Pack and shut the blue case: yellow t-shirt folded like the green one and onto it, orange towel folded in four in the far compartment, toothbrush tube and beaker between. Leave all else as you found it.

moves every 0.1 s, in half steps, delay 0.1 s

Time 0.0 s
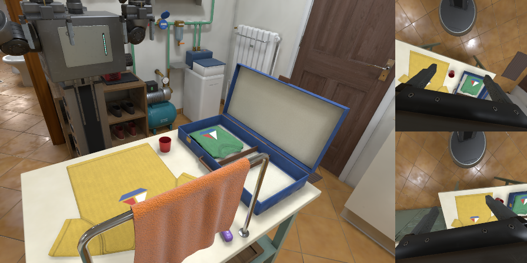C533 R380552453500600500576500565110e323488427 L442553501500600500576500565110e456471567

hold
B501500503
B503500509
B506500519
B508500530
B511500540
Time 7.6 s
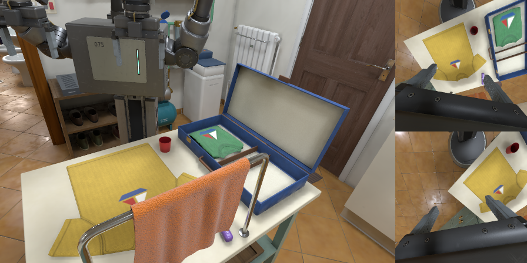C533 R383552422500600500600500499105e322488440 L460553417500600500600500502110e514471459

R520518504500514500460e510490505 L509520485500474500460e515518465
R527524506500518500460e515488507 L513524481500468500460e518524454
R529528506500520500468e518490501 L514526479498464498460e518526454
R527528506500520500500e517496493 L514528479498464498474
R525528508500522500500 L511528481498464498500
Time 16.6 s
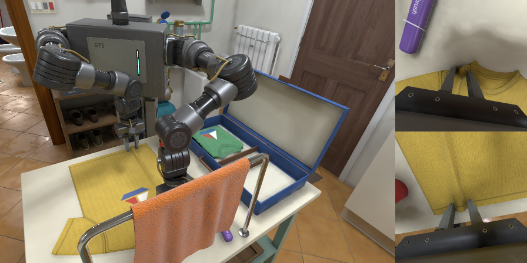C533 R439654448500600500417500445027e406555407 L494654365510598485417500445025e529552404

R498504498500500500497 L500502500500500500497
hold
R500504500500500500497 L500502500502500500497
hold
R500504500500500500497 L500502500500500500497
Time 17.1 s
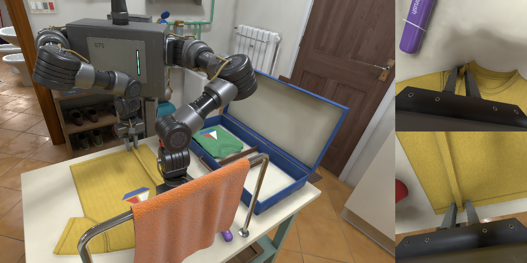C533 R439654448500600500417500445022e406555407 L494654365510599486417500445019e529552404

hold
R498504500500500500497 L502502500500500500497
hold
R498504500500500500497 L500502498500500500497
hold
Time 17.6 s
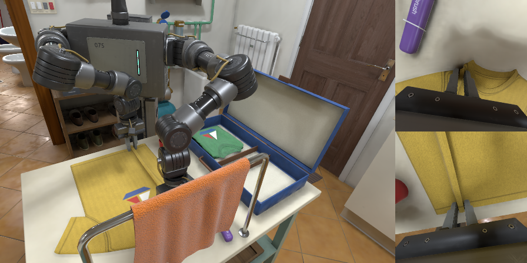C533 R439654448500600500417500445015e406555407 L494654365509599486417500445011e529552404

R500504500500500500497 L500502498500500500497
hold
R500504500500500500497 L500502500500500498497
hold
R498504498500500502497
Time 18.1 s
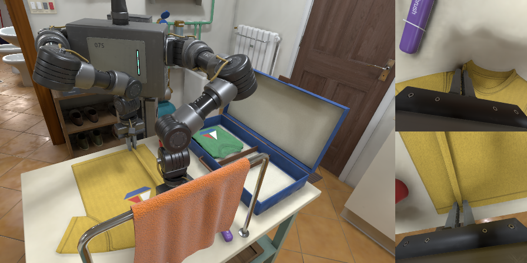C533 R439654448500600500417500445010e406555407 L494654365510598486417500445004e529551404

hold
R500504500500500500497
L500502500500500500506
hold
hold
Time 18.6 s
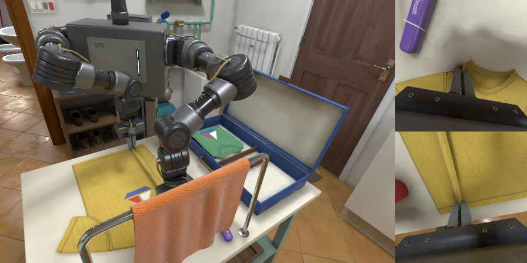C533 R439654448500600500417500445004e406555407 L494654365510598485417500445004e529551404

hold
R498504500500500500506
hold
hold
R496496498500500502504 L498496496500500500504
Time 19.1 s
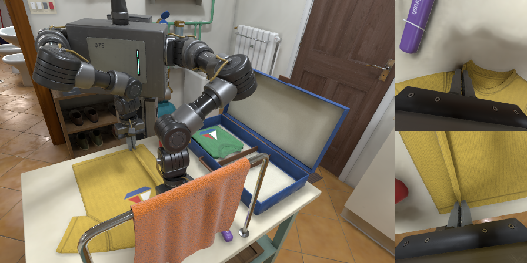C533 R439654448500600500417500445004e406555407 L494654365510598485417500445004e529551404

R492488497 L496488494
R487476493500500500500 L489476489
R483468491 L485468487
R479464490 L481464485
R479464488 L481464487
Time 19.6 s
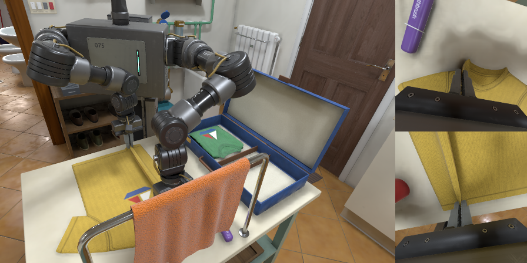C533 R436648446500600500417500445004e402550405 L492648362510598485417500445004e527548403

R479466486 L479466488e482476495
R479466486 L479466486e480474496
R477468486 L477466484e478474496
R475468486 L477468486
R475468484 L475468484
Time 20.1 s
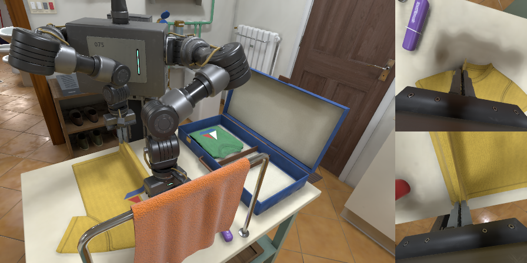C533 R430640442500600500417500445004e394542403 L486640359510598485417500445004e521542402

R477470486 L475468484
R477470486 L475470484
R475470484 L477470484
R473470484 L475470484
R473472484 L475470484
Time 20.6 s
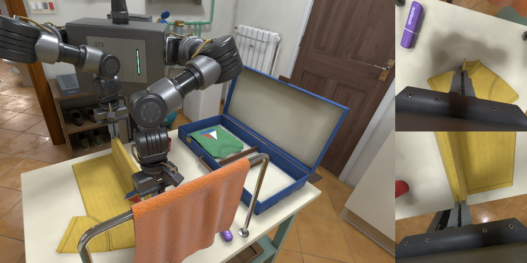C533 R424632438500600500417500445004e385535402 L480632354510598486417500445004e515538401

R473472482 L473470484
R475472482 L473470482
R475472482 L473472482
R473472484 L473472482
R473472482 L473472482
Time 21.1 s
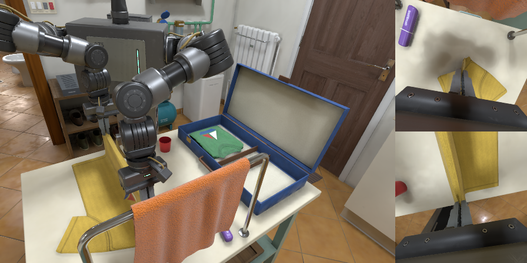C533 R418625434500600500417500445004e374529401 L473625350510598486417500445004e507535400

R471472482 L473474482
R471474482 L473474482
R471476482 L473474482
R472476480 L470474480
R471476482 L470476480
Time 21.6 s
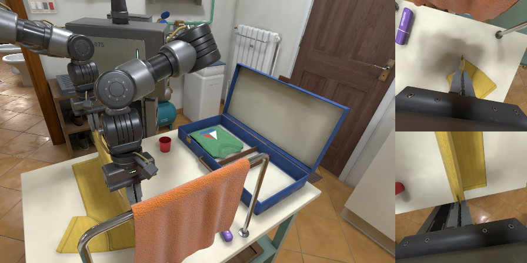C533 R411619429500600500417500445004e362523402 L466619346510598486417500445004e498533399

R470476480 L470476480
R471476482 L471476482
R475480484 L477482484
R481486489 L483486487
L489492493
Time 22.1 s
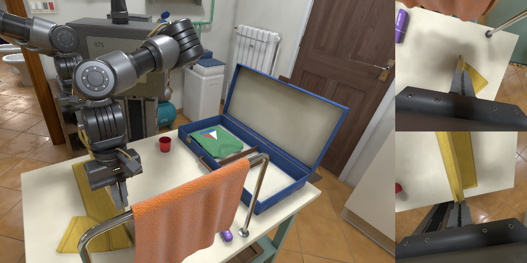C533 R404614425500600500417500445004e352520404 L460614341510598486417501445004e489532400

R498498498
hold
hold
hold
hold
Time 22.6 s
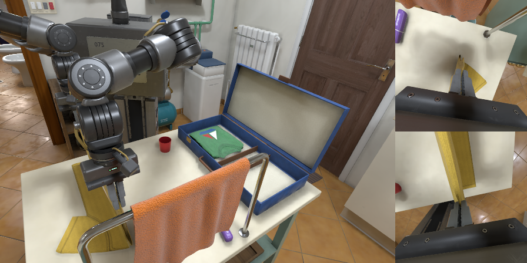C533 R404613425500600500417500445004e351520404 L459613341510598485417500445004e488532400

hold
hold
hold
hold
hold
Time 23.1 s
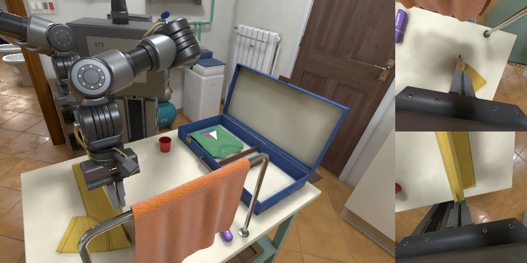C533 R404613425500600500417500445004e351520404 L459613341510598485417500445004e488532400

hold
R502506502 L502506502
R504514504e512504497 L504514504
R506522506 L508524505
R510528505 L510528505
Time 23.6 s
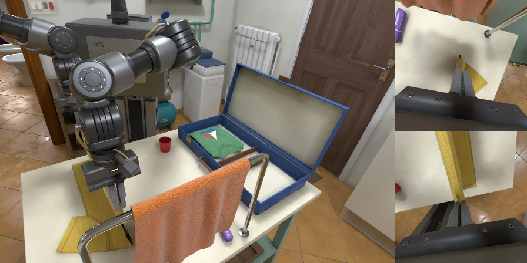C533 R405616425500600500417500445004e353521404 L460616341510598485417500445004e489533399

R513530507 L513530507
R515530509 L515530509
R517526513 L519526513
R519526515 L521524514
R523522514 L523522514
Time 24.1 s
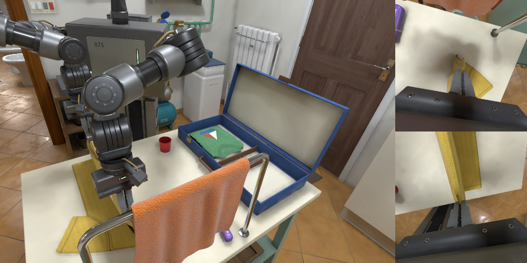C533 R408623428500600500417500445004e361527401 L464623344510598485417500445004e495536398

R523522516 L523522516e530502502
R521522516 L523522514
R521522514 L521522514
R519524515 L521524514
R519526513 L519526513
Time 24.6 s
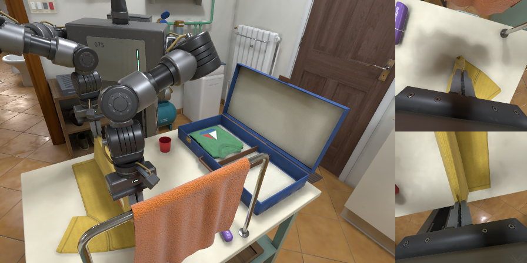C533 R414629431500600500417500445004e370532400 L470628348510598485417500445004e502538399

R519526513 L519528513
R519526513 L517528513
R517526513 L519526513
R517526513 L519526513
R519526513 L519526513
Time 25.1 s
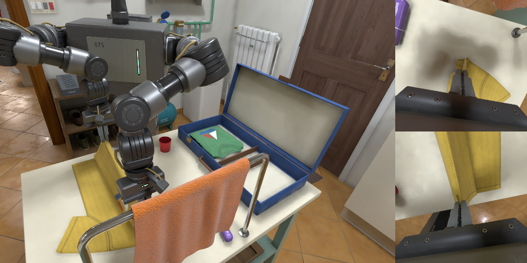C533 R418635434500600500417500445004e377539399 L474635351510598485417500445004e508541399

R521526514 L521526512
R521524516 L521522514
R521520516500500502500 L523520516500500502500
R523516516498500504500 L523516516498500504500
R525516516496500504500 L525516516496500506500
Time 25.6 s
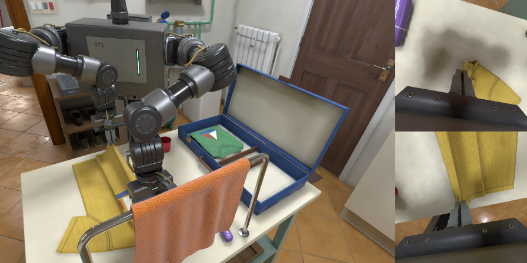C533 R424641438499600500417499445004e386544400 L479641354509598485417499445004e515545400

R525514516494500506500 L525514516494502506500
R525514516495500508500 L525514516495502508500
R523512516493500509500 L523512516495502508500
R523514516493500509500 L523514516495500510500
R523516516493500511500e558524524 L523514516493500511500
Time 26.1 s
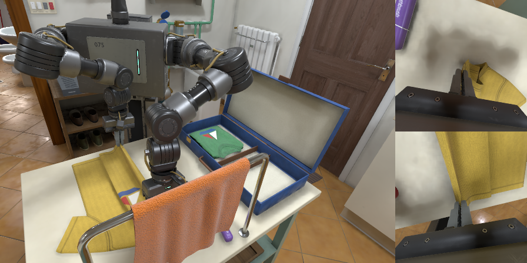C533 R430644442492600494417491445004e401546405 L486644358502598481416491446004e527547403

R521516514495500510500e537576515 L523516514493500511500
R513512509496500506500e516578503 L521518514491502513500e552514524
Re504546500 L517518513493502513500e550512524
L511510507495502508500
hold
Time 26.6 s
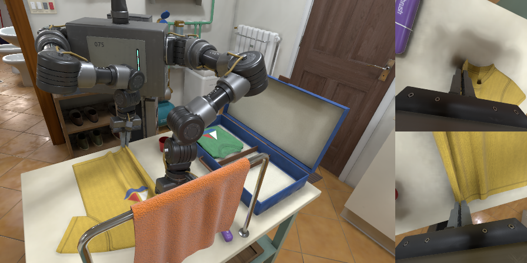C533 R433647444488599492417485446004e406558407 L490648361493597475417480447004e539550409

hold
hold
hold
hold
hold
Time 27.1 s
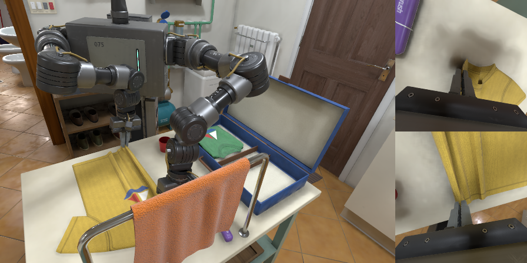C533 R433647444488599492417485445004e406558407 L490648361492596475417480448004e540550409

hold
hold
hold
hold
hold
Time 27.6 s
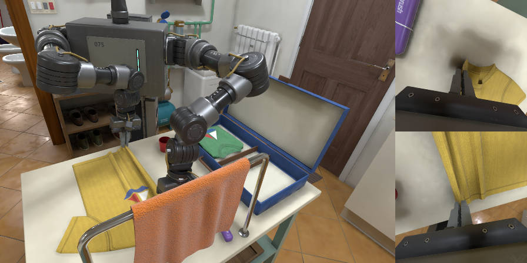C533 R433647444488599492417485445004e406558407 L491648361492596475417480448004e540550409

hold
hold
hold
hold
hold
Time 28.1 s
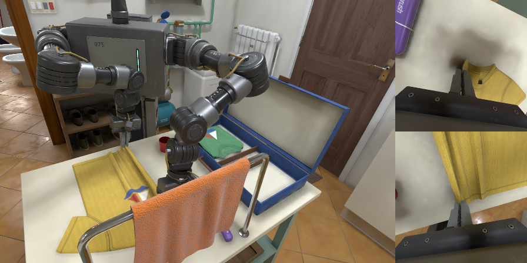C533 R433647444488599492417485445004e406558407 L491648361492596475417480448004e540550409

hold
hold
hold
hold
hold
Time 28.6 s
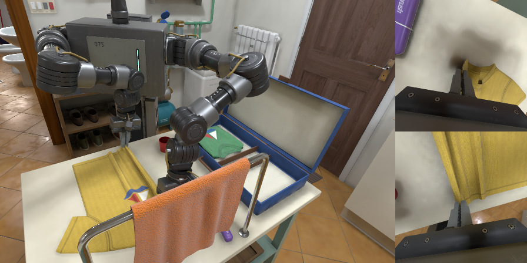C533 R433647444488599492417485445004e406558407 L491648361492596475417480448004e540550409

hold
hold
hold
hold
hold
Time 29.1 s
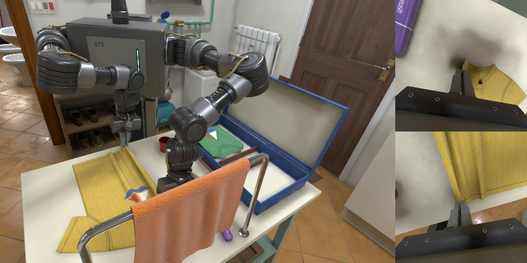C533 R433647444488599492417485445004e406558407 L491648361492596475417480448004e540550409

hold
R502502504 L502502502
R506504506502500498500 L504502502498500500500
R513506509504500496500e502500500 L506504506498500502500
R515508511506500494500e500496498 L508504505498500502500
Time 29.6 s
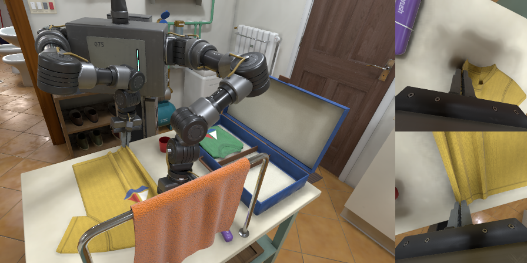C533 R434648445489599493417487445004e406558407 L491649362492596474417479448004e541551410

R515508511506500494500e500496498 L509506507498500502500
R515510513505500492500e498500498 L511506507496500502500
R515510513505500492500 L511506509496500504500
R517510511503500492500 L513506507
R517510511504500494500 L513506509498500504500
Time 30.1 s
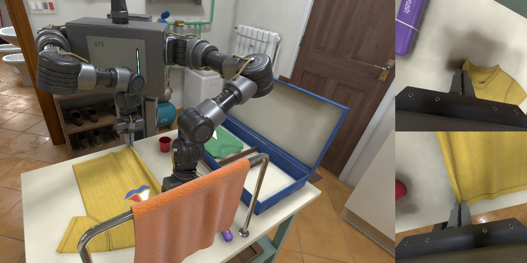C533 R438650447496600497417495445004e406559407 L494650364490595472418476448004e545552413

R515508511504500494500 L513508509496500504500
R511506509504500494500 L511506507496500504500
R509506507504500496500 L508504505
R504504504 L504502504500500502500
hold
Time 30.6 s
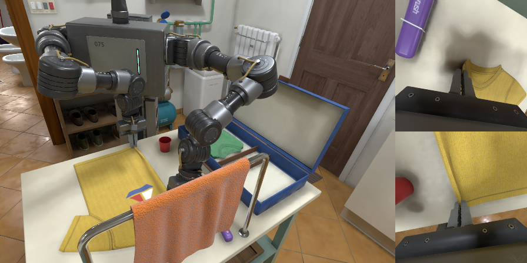C533 R441652449499600500417499445004e405561407 L496652365487595470419473449004e549554415

hold
hold
R500500502500500500540 L500500500500500500540
R502500502 L502500500
L504500502
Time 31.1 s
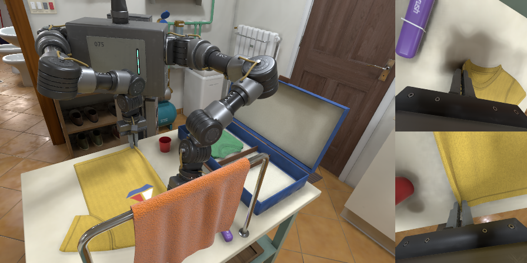C533 R441652449499600500417499445028e406561407 L497652365487595470419472449018e549554416

R504498502 L504498504
R504496504 L502496504
L502496502500500498500
R502496502 L502496502
R502496502e500506500 L502496502502500498500
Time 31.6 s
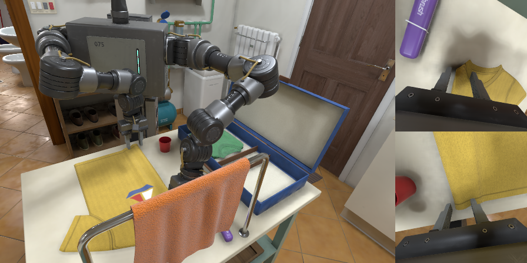C533 R442651450499600500417499445044e406561407 L497651366487595470419473449044e550553416

R502494502e500508500 L502494502
hold
hold
hold
hold
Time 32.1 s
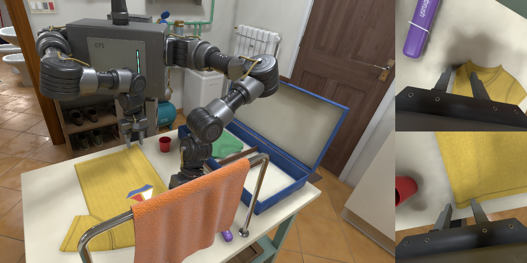C533 R442650450499600500417499445044e406562407 L498651366488595471418474448044e550553416

R498486498e498482498 L498486500502500496500
R498470496e498458498 L496470498505500492500
R489452491e492424497 L487450493509498485500
R479444488e482416495 L477442488511498483500
R464444479e461428487 L464444479511498483500
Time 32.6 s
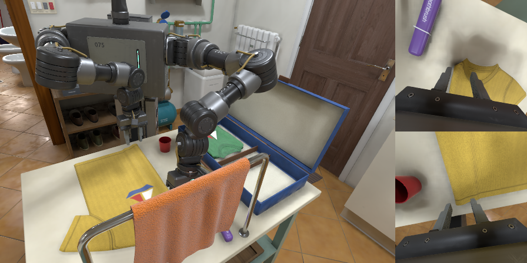C533 R440642449499600500417499445044e405550406 L496642365496597476417483447044e543546412

R454454472e444450480 L456454471509498487500
R449464464e436444481 L447462464507498489500
R445472462e435444485 L443472462505500492500
R441482463e428462484 L441482463505500492500
R439490463e424484482 L439492463504500494500
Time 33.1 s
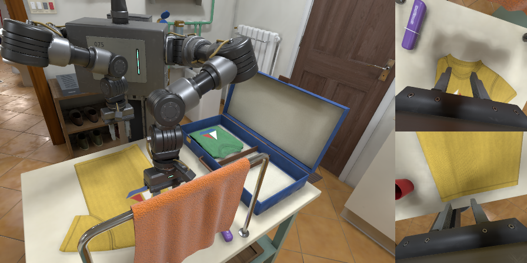C533 R428634440500600500417499445044e390537402 L483634356504598482417494445044e523539403

R437502461e420498480 L437502461504498494500
R439510459 L439510459504500494500
R441520461 L441518459504500494500
R443524462 L443524462
R453524470 L454526472
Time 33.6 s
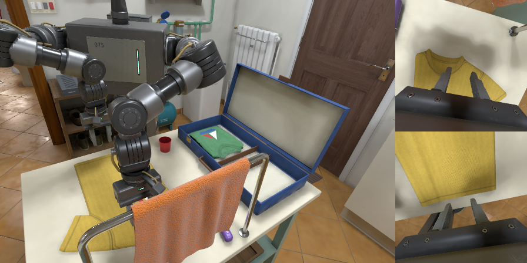C533 R413636431499600500417500445044e371539398 L468637347509598485417499445044e501544397

R466520479 L468522480500500498500
R485512489 L485512489
R496504496
hold
hold
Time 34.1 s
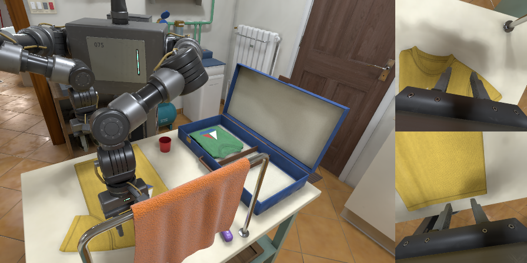C533 R408639428499600500417499445044e365542397 L464640344510598485417500445044e494547396

hold
R500506500 L498504500
R500512500 L498512500
R498520500 L498522500
R498524498 L500526500
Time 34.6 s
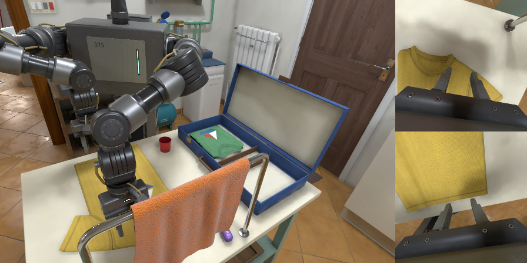C533 R408641428499600500417499445044e365544397 L463642344510598485417500445044e493549396

R498530498 L500530500
R498530500 L500530500
R500530500 L498530500
R500530500 L498528498
R500530500 L500530500
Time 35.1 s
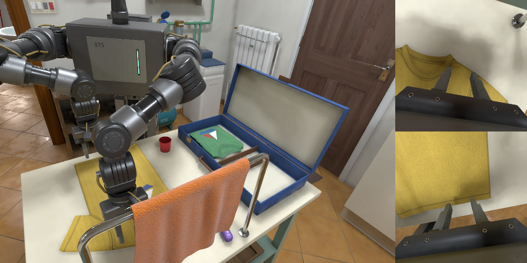C533 R408649427499600500417499445044e365552396 L463649344510598485417500445044e492554396

R500530500 L500528500
R500524500 L500522500
R500518500 L500516500
hold
R500504500
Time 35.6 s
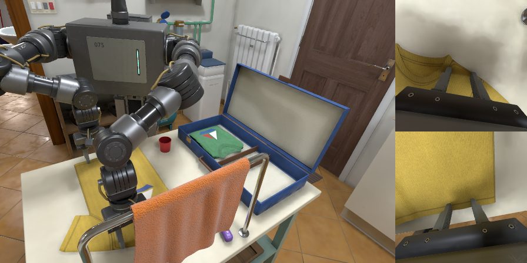C533 R408654427499600500417499445044e365557396 L463654344510598485417500445044e491557396

L500504500
R500502500
hold
R500502500500500500497 L500502500500500500497
hold
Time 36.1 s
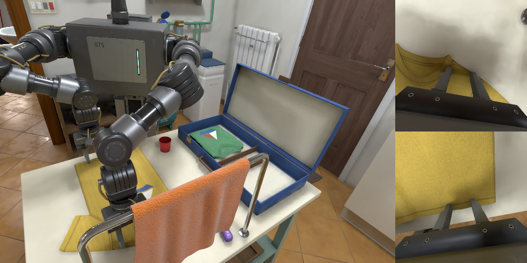C533 R408654427499600500417499445041e365557396 L463654344510598485417500445042e491557396

R498502500500500500497 L500504500500500500497
L500504500500500500497
R498502500500500500497 L500502500500500500497
L500502500500500502497
R500502498500500500497 L500504500500500502497
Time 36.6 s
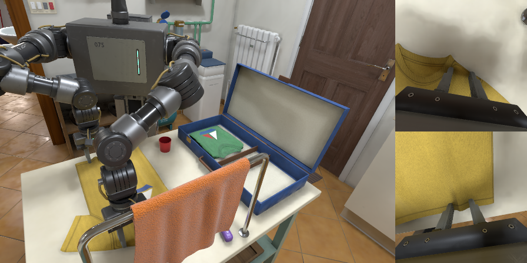C533 R408654427500600500417500445036e365557396 L463654344510598485417500445036e492557396

L500504500500500500497
R500502498500500500497 L500502500500500500497
L498504498500500500497
R500502500500500500497 L498504498500500500497
L500502500500500500497
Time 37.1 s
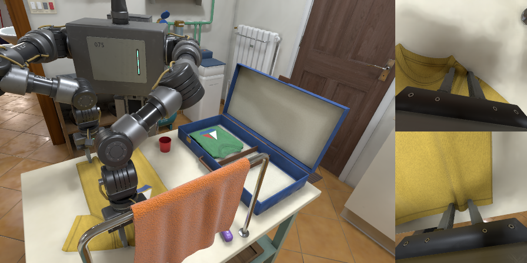C533 R408654427500600500417500445028e365557396 L463654344510598485417500445029e491558396

R500502500500500500497 L500504500500500500497
L500504500500500500497
R500502498500500500497 L500502500500500500497
L500504500500500500497
R498502498500500500497 L500504498500500500497
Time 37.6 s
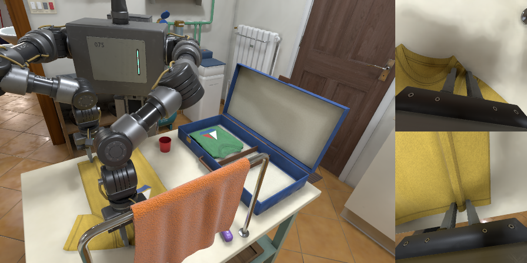C533 R408654427500600500417500444022e365557396 L463654344510598485417500445023e492557396

L500504498500500500497
R500502498500500500497 L500504500500500500497
L500504500500500500497
R500502500500500502497 L500504500500500500497
L500504500500500500497
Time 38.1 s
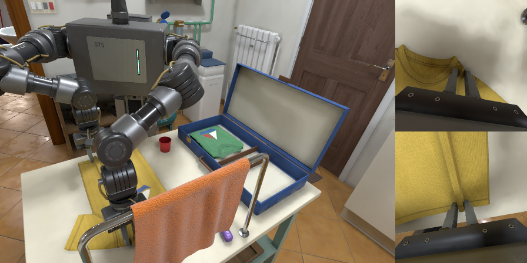C533 R408654427500600500417500444015e365557396 L463654344510598485417500445016e492558396

R500502498500502500497 L500504500500500500497
L500504500500500500497
R498502498500500500497 L500504500500500500497
L500504500500500500497
R500502500500500500497
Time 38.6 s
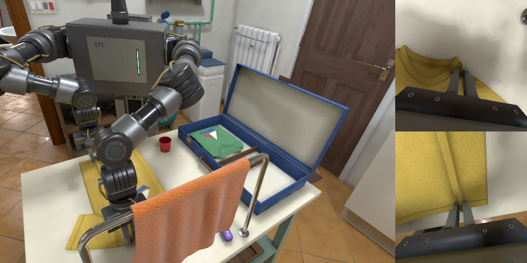C533 R408654427500600500417500445010e365557396 L463654344510598485417500445010e492557396

L500504500502500500497
R500502500500500500497
L500504498500500500500
hold
hold
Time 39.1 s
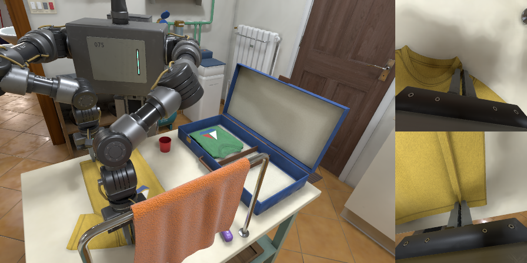C533 R408654427500600500417500445004e365557396 L463654344510598485417500445007e491558396

R504498504 L506498502500500500497e506490500
R511490507500500500504 L513492507
R519482513e528478502 L521484512
R525474518 L527476516
R528472522 L529472516
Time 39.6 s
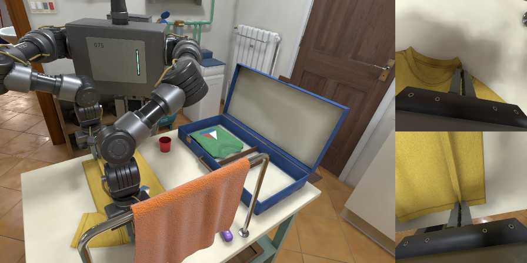C533 R411651429500600500417500445004e370553396 L467651346510598485417500445006e496554396

R528472520 L527472518500500500504
R525472518 L525472518
R525470516 L525470516
R525470516 L525470516
R525470518 L525468518
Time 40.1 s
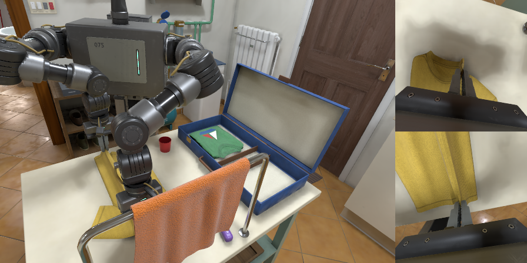C533 R418644434500600500417500445004e378547398 L473644350510598485417500445006e506547397

R525470518 L525468518
R525468516 L525468516
R525468516 L525470516
R525470516 L525470516
R525470518 L525470516
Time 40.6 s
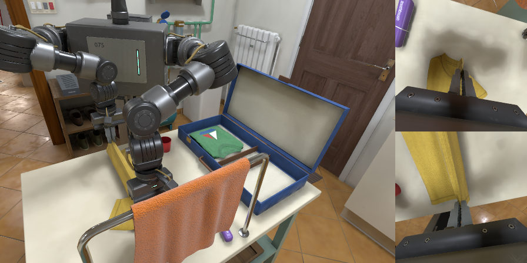C533 R424636438500600500417499445004e385540400 L479636354510598485417500445006e514541400

R525470518 L525470518
R525472518 L525470518
R525472518 L525470518
R527472518 L527472518
R527472518 L527472518e529470518
